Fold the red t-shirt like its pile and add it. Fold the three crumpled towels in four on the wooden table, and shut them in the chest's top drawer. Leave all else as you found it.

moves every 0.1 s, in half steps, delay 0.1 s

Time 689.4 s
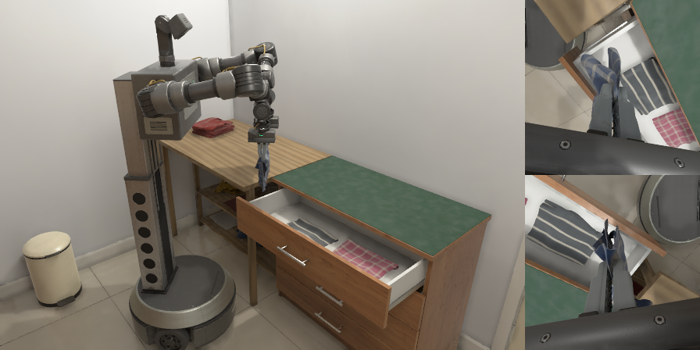C525 R495671651499600500401499515004e483576597 L502670698500600500599500485004e505577754

B500500409
B500500409
B500500411
B500500412
B500500414
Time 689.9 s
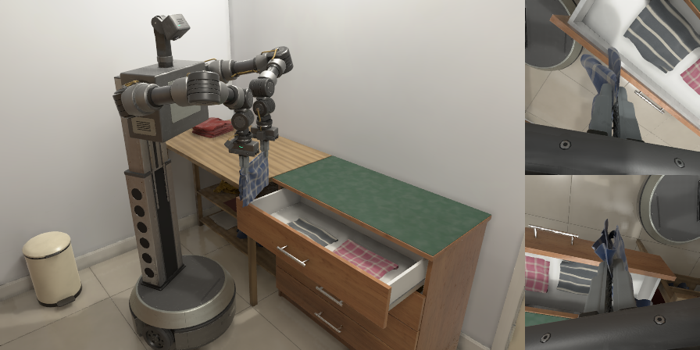C525 R477671618500600501411499546004e448576571 L498670660500600500589500454004e519577712

B500500415
B500500418
B500500420
B500500423
B500500426
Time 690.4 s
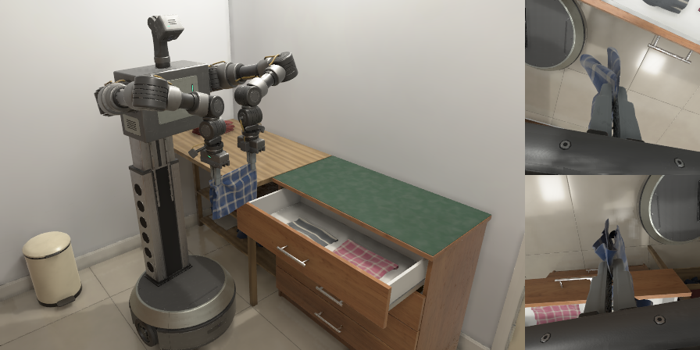C525 R451670595500600501429499570004e409576558 L484670628500600500571500430004e519577671

B500500429
B500500433
B500500437
B500500442
R502498501 L502500501 B500500445
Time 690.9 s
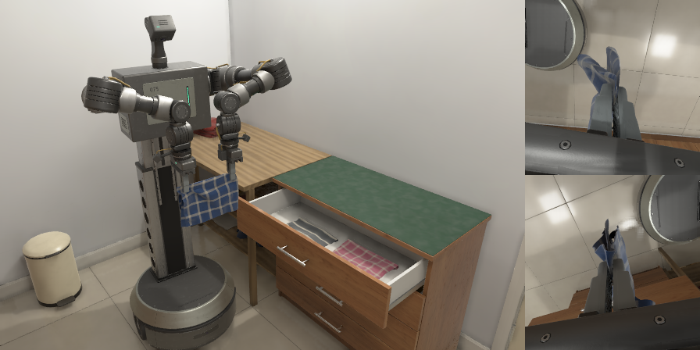C525 R424670582500600501449499586004e375576557 L465670606500600500551500414004e510577639

B500500450
B500500454
B500500460
B500500465
R502500501 B500500470
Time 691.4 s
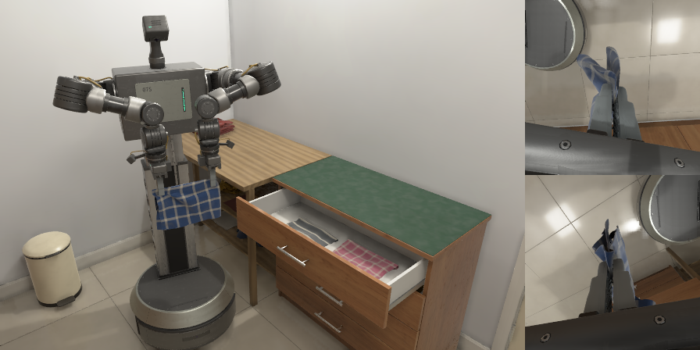C525 R404670577500600501465499594004e351575561 L449670593500600500535500406004e499577618

B500500475
L501498503 B500500481
B500500486
R502500501 L504500501 B500500492
B501500497
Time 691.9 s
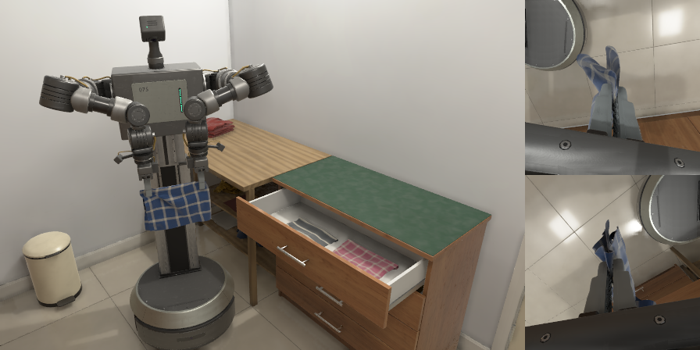C525 R395670575500600501473499596004e341575565 L440670588500600500527500404004e492577608

L502500501 B507500500
B516500500
B527500500
B536500500
B546500500
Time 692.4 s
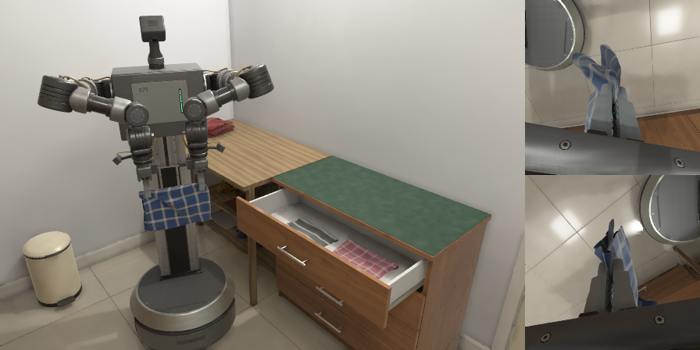C525 R396670571500600500473500596004e342576559 L441670583500600500526500404004e494577602

B553500500
B560500500
B563500499
B567500499
R500500500 B569500499
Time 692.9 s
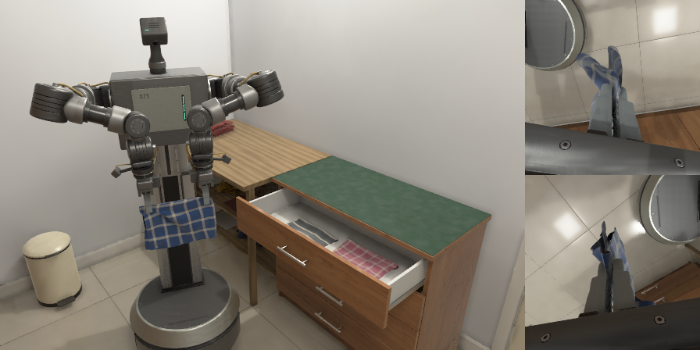C525 R404670543500600501474499596004e349576532 L449670556500600500526500404004e501577575

B570500499
B566500499
B564500500
B559500500
B552500499
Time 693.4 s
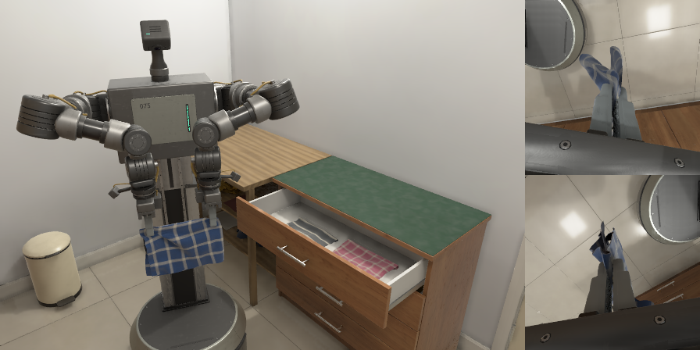C525 R413671509500600501474499596004e358576498 L459671521500600500526500403004e511577541

B545500499
B536500500
B525500500
B515500500
hold
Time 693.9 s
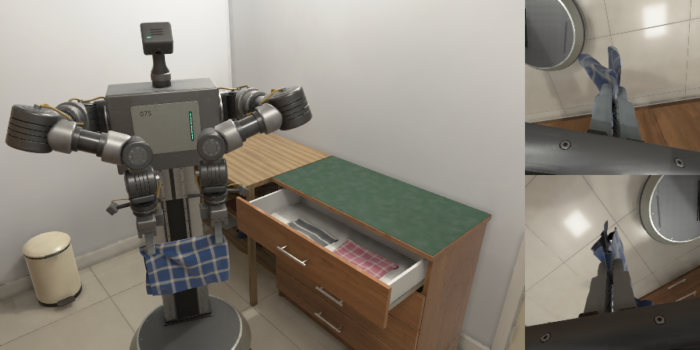C525 R419671487500600501474499597004e364576478 L464671500500600501526501403004e516577520

B501500504
B501500509
B502500516
B503500523
B504500529
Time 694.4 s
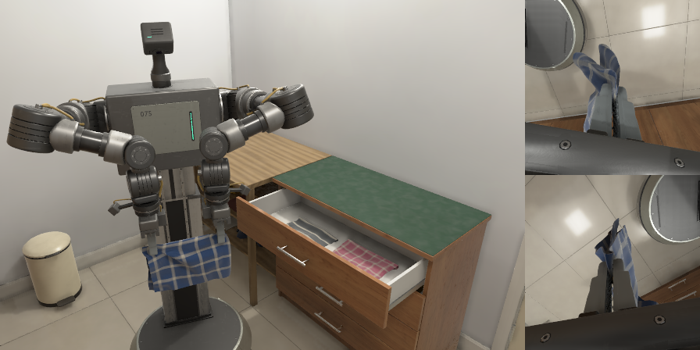C525 R421670487500600500472500596004e367576475 L467670500500600500528500404004e519577520

B505500535
R501498503 L501498503 B506500540
R501498503500498500500 L501498503 B506500545
B507500550
B507500555
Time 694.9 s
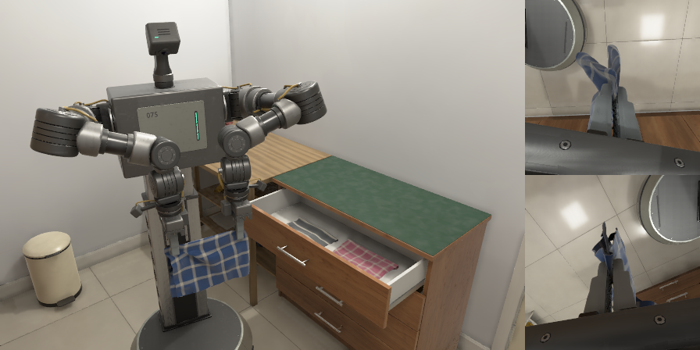C525 R438670486500600501459499591004e385576468 L481670506500600500540500408004e530577533

L502500501 B508500560
R502500501 B509500565
B510500568
L501500503 B510501573
B510501577
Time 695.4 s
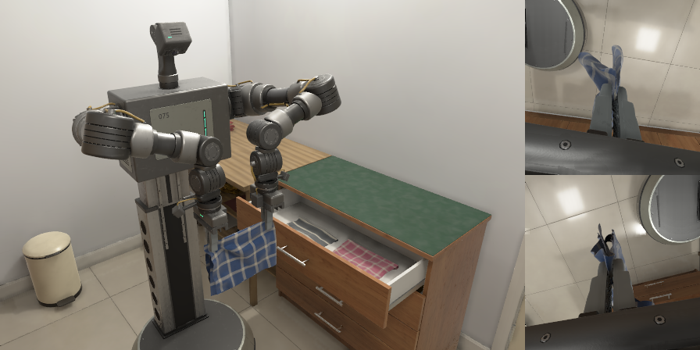C525 R464670491500600501440499580004e417576461 L502670519500600500559500419004e544577556

B511501580
B511501581
B512501584
B512501586
B512501588
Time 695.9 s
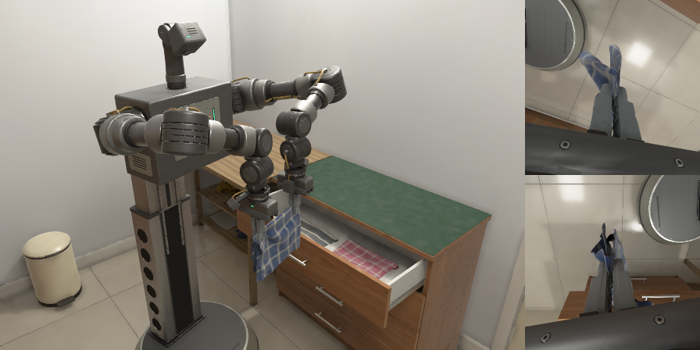C525 R496670505499600501420499559004e460576464 L524670544500600500580500440004e554577591

L501500502 B512501589
R499498503 B513501591
L499500503500498500500 B513501589
B512501590
B512501589
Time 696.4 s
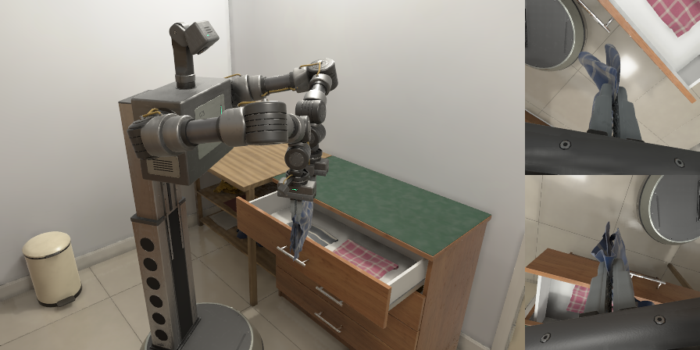C525 R525670532499600500405499531004e504576481 L540670577500600500595500469004e553577631

B512501588
B512501586
L500498500 B512501585
B511501581
B511501579
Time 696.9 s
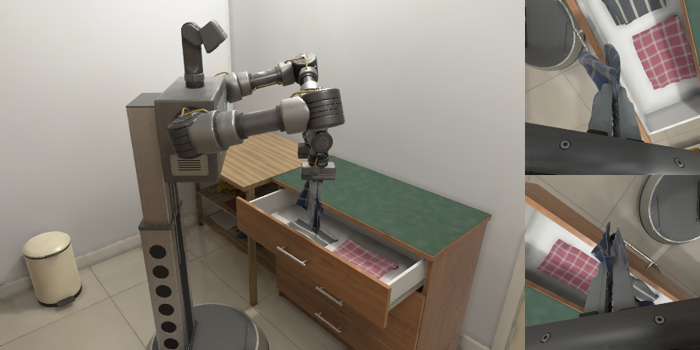C525 R544670565499600500400499500004e540576510 L544671612500600500600500500004e539577668

B510501575
B510501572
B509501568
B509501564
R499500498 B508501559
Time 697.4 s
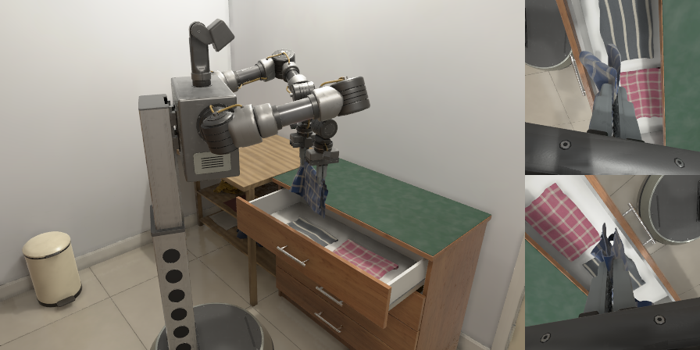C525 R551670597499600500404499472004e562576543 L538670643500600500596500527004e519577695

B508501554
L499500497 B507501549
B506501544
B505501538
L501498498500502500500 B504501533
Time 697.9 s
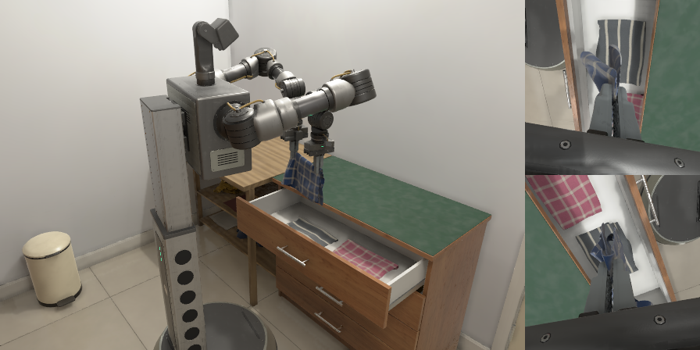C525 R551670621499600500411499455004e572576569 L530671663500600500589500545004e500577710

R501500498 B504501527
B503501521
B502501516
L501500498 B501501509
R499498497
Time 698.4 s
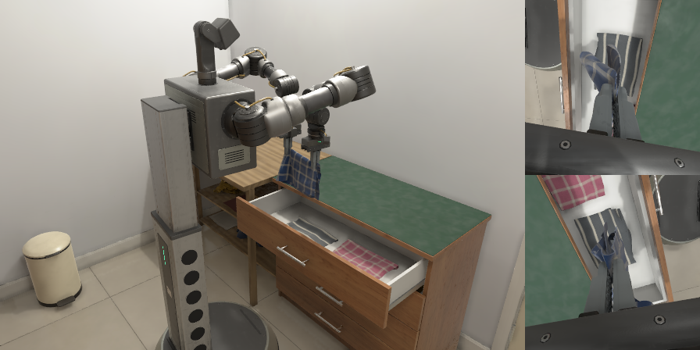C525 R550671632499600500416499446004e575576583 L524670672500600500585500553004e490577716

hold
hold
hold
hold
B500500500
